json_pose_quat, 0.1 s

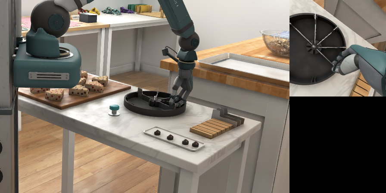R 513 148 47, -51 -30 -80, 70 40 -59, 3, tips 15 36 125, 24 54 125, 6 54 124. Base. Camera 56 -1306 534, 22 93 -30, 98 -21 8
{"arm": {"position": [0.513, 0.148, 0.047], "rotation": [0.156, -0.477, -0.822, 0.271], "gripper": 0.003, "thumb": [0.015, 0.036, 0.125], "index": [0.024, 0.054, 0.125], "middle": [0.006, 0.054, 0.124]}, "base": [0.000, 0.000, 0.000]}

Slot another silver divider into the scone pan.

{"arm": {"position": [0.513, 0.147, 0.062], "rotation": [0.162, -0.482, -0.817, 0.272], "gripper": 0.009, "thumb": [0.015, 0.033, 0.125], "index": [0.024, 0.059, 0.125], "middle": [0.006, 0.059, 0.124]}}
